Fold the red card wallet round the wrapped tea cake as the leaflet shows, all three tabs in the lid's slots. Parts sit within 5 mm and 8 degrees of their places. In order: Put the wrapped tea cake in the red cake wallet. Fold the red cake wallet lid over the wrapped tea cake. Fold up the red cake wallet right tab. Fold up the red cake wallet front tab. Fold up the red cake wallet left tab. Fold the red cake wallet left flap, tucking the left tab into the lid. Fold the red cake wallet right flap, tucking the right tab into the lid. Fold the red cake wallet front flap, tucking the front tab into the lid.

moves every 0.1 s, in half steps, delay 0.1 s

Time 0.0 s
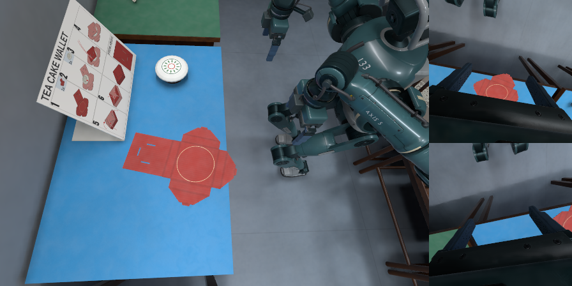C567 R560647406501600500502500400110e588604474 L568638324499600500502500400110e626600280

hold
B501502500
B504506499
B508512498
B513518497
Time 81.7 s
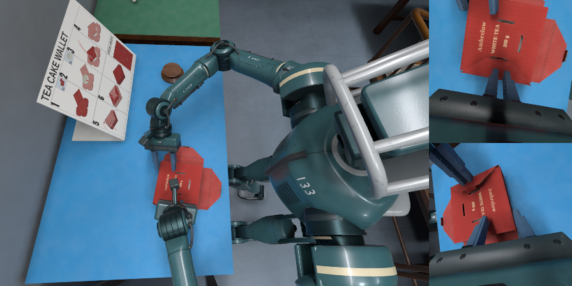C567 R473692304506575434403519513050e521649396 L485690276494593536599511488011e514630186

L500510503476496502500
L500510500472496504500
L500510500470498503500
L500510497473498502500
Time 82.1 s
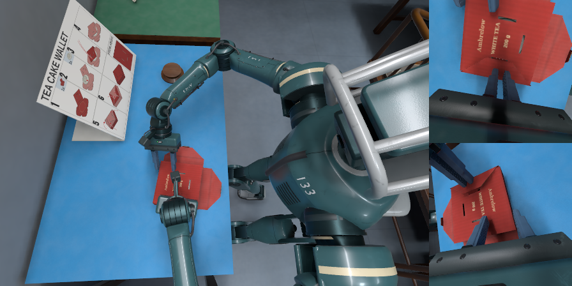C567 R473692304506575434403518513050e521649396 L485691276492597522599511488012e509627193

L499510499476498502500
L499510499480498504500
L500510500486498503500
L500508497496498502500
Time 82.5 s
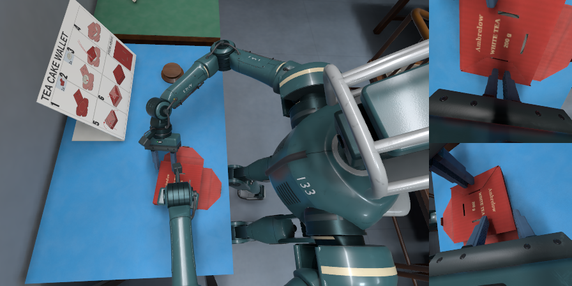C567 R473692304506575434403518513050e521649396 L485691277491599505599510488012e505624201

L500506497513500498500
L500504497531502496500
L500504497539504496500
L500502497537504496500
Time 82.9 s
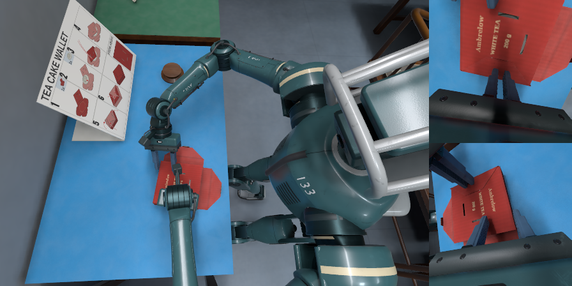C567 R473692304506575434403518513050e521649396 L485691277491599513599510488012e507626197

L500504497523502499500
hold
hold
L501506499511502497500
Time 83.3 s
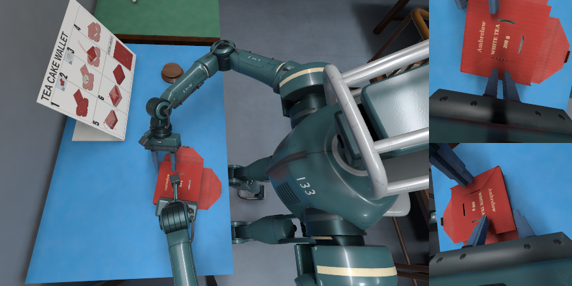C567 R473692304506575434403518513050e521649396 L485691276493595531599511488012e512630189

R499498501 L500504497523502496500
R498488509 L500504497530502495500
R498478517501498499493e500480508 L500504497531504496500
R508482529513496501500 L499504499530504497500
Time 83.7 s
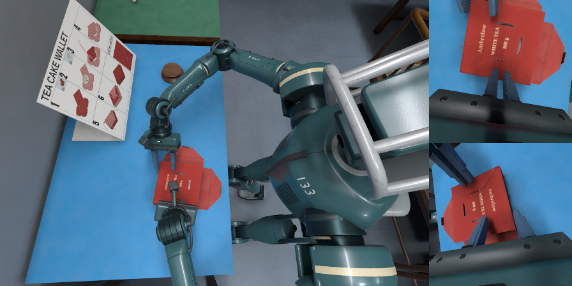C567 R473691305506575434403519513050e521649396 L485690276496590543599510488011e516633184

R520492537527494503491 L497504497527502498500
R527500541536494506500 L497508497517500499500
R526500543536494506493 L499512499506500500500
R527504544534492504500 L500514497
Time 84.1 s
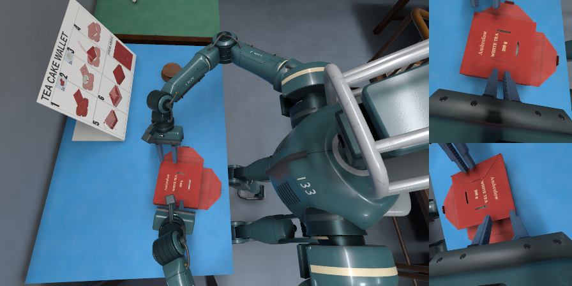C567 R477688312506585447402514512037e521642398 L484690276499580560599510488012e522637178

R529506543534492504494
R529508543536492506500
R531512545536492506494
R530518547537492504500
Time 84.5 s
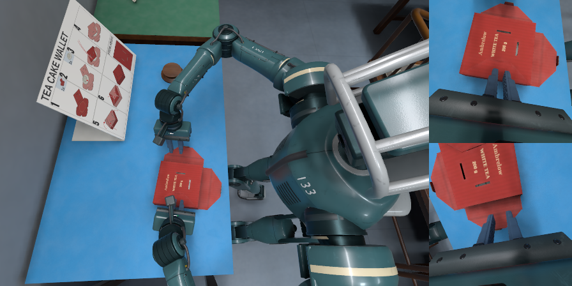C567 R483689321504595470401508509023e521637400 L485690276499580560599510488012e522638178

R532520548537494504494
R531520545534494504500
R531520543531494504500
R518528525521494503500
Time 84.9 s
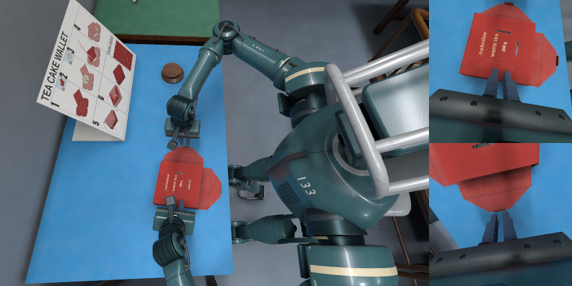C567 R490693331502600496400502505011e521634401 L485690276499580560599510488012e522638178

R505538507
R500538497
R499528499
R500514500
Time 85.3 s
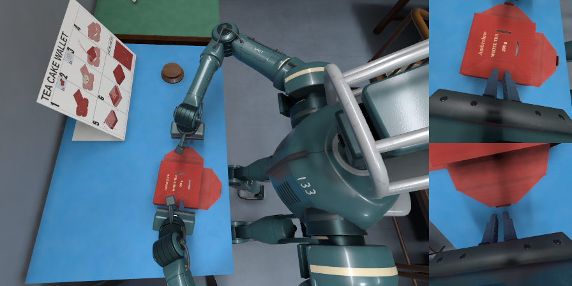C567 R492700334500600505400500503011e521636400 L485690276499580560599510488012e522638178

hold
hold
R501506493500502500500 L499516499
R505504486 L499518499
R503504479 L499520499
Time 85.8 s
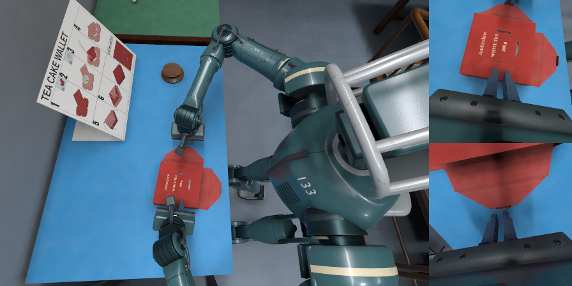C567 R492700334500600505400500503011e521637400 L485690276499580560599510488012e522638178

R501504479
R498504485
hold
hold
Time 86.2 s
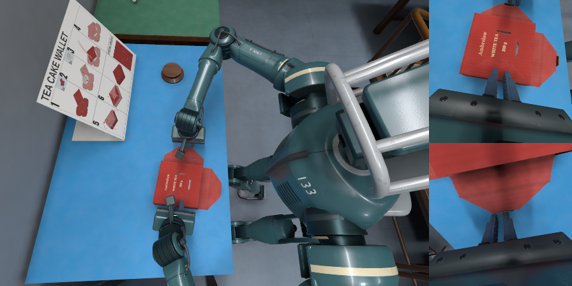C567 R493700331500600506400500504011e519637398 L484690276499580560599510488012e522638178

hold
L499518499
R498502493499500501500
R498500493499500513500
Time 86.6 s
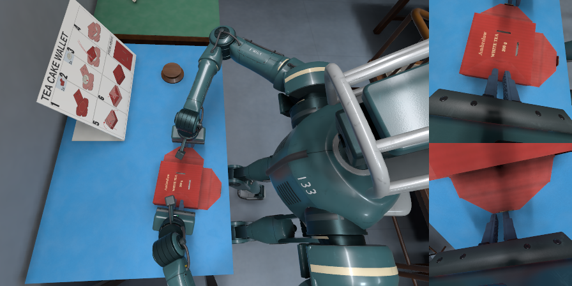C567 R493700331500600506400500504011e519637397 L484690276499580560599510488012e522638178

R498498493501500525500
R497498492498500534500e509496511
R497498494496502534500e512496514
R495496493490512526500
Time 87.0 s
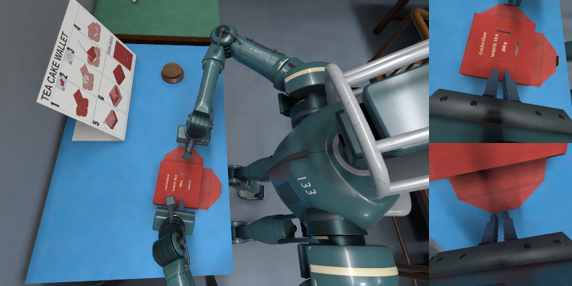C567 R493700331482598508402481504012e520637399 L484690276499580560599510488012e522638178

R495496493486522515500
R498490493486524506500
R498480490489520503500 L500516497
R497474492 Le499498501
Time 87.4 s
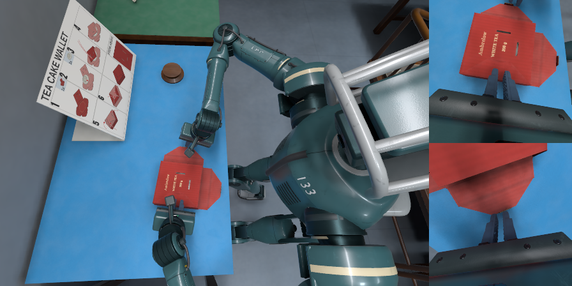C567 R493698330473596503406473519011e522637401 L484690276499580560599510488012e522638178

R497470492
R497470486496500502500
R498472482493498502500
R496472475490496502500
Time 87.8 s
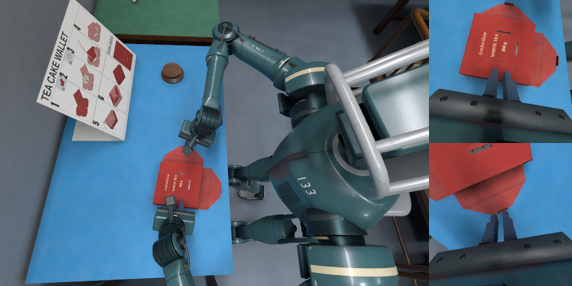C567 R493692327472596501407473523011e521635401 L484690276499580560599510488012e522637178

R495474470489492503500
R493478469489488503500
R493484466490484502500
R490490461489482500500
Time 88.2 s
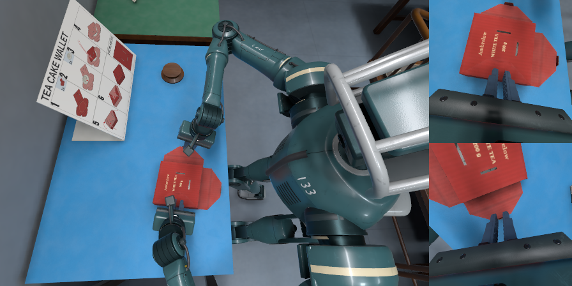C567 R492686321470595492406472518011e521634400 L484690276499580560599510488012e522637178

R490494455486482501500
R490502458483486501500
R493510463483492501500
R495512473483494501500
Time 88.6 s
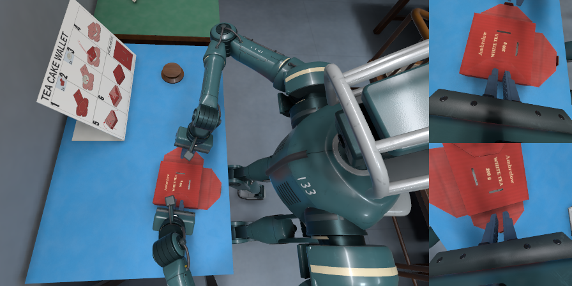C567 R490686313471593479404473511011e519635398 L484690276499580560599510488012e522637178

R496512480484496499500
R497514486489498498500
R497516486493498499500
R497514489496498499500
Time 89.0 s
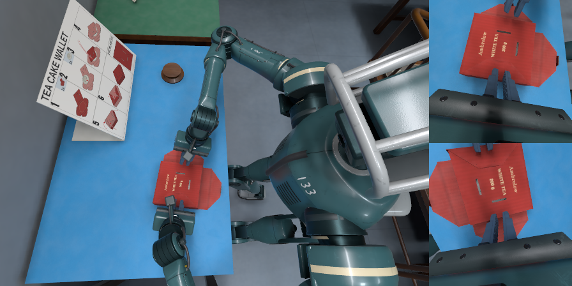C567 R489688309473591469404475511011e520638399 L484690276499580560599510488012e522637178

R498514493
R501512496500500497500
R503510500
R502506504
